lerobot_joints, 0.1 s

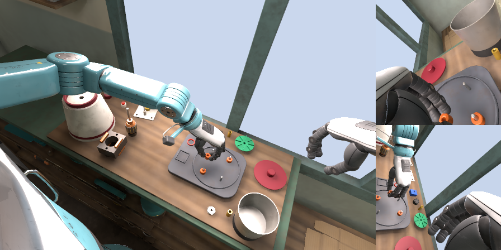R joints 116 64 -98 88 119 -68 -36, 525 -320 295, 0 0 -100, 55 84 0, 23, tips 15 28 124, 24 65 125, 6 66 125. L joints 77 12 -84 85 59 -52 18, 510 -84 88, 2 -3 -100, -53 84 -4, 10, tips 15 -33 124, 24 -58 126, 6 -58 125. Torso joints 296. Base. Camera 165 -236 657, 53 37 -76, 63 -78 7
{"right_j1.pos": 116.5, "right_j2.pos": 64.4, "right_j3.pos": -97.9, "right_j4.pos": 87.9, "right_j5.pos": 118.6, "right_j6.pos": -68.3, "right_j7.pos": -35.6, "right_grip.pos": 24, "right_thumb_x.pos": 14.5, "right_thumb_y.pos": 27.7, "right_thumb_z.pos": 124.1, "right_index_x.pos": 24.3, "right_index_y.pos": 65.2, "right_index_z.pos": 125.2, "right_middle_x.pos": 6.4, "right_middle_y.pos": 65.7, "right_middle_z.pos": 125.1, "left_j1.pos": 77.1, "left_j2.pos": 11.8, "left_j3.pos": -83.9, "left_j4.pos": 84.6, "left_j5.pos": 58.6, "left_j6.pos": -52.0, "left_j7.pos": 18.0, "left_grip.pos": 10, "left_thumb_x.pos": 14.9, "left_thumb_y.pos": -33.3, "left_thumb_z.pos": 124.4, "left_index_x.pos": 23.8, "left_index_y.pos": -58.0, "left_index_z.pos": 125.8, "left_middle_x.pos": 5.9, "left_middle_y.pos": -57.6, "left_middle_z.pos": 124.7, "t1.pos": 295.6, "forward.pos": 0.0, "left.pos": 0.0, "turn_left.pos": 0.0}

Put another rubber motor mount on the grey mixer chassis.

{"right_j1.pos": 116.5, "right_j2.pos": 64.4, "right_j3.pos": -97.9, "right_j4.pos": 87.9, "right_j5.pos": 118.6, "right_j6.pos": -68.3, "right_j7.pos": -35.6, "right_grip.pos": 24, "right_thumb_x.pos": 14.5, "right_thumb_y.pos": 27.8, "right_thumb_z.pos": 124.1, "right_index_x.pos": 24.3, "right_index_y.pos": 65.1, "right_index_z.pos": 125.2, "right_middle_x.pos": 6.5, "right_middle_y.pos": 66.2, "right_middle_z.pos": 125.3, "left_j1.pos": 77.5, "left_j2.pos": 9.4, "left_j3.pos": -82.8, "left_j4.pos": 74.6, "left_j5.pos": 64.0, "left_j6.pos": -49.2, "left_j7.pos": 8.8, "left_grip.pos": 0, "left_thumb_x.pos": 16.8, "left_thumb_y.pos": -48.6, "left_thumb_z.pos": 119.5, "left_index_x.pos": 21.8, "left_index_y.pos": -48.9, "left_index_z.pos": 122.7, "left_middle_x.pos": 5.6, "left_middle_y.pos": -51.4, "left_middle_z.pos": 122.2, "t1.pos": 295.5, "forward.pos": 0.0, "left.pos": 0.0, "turn_left.pos": 0.0}
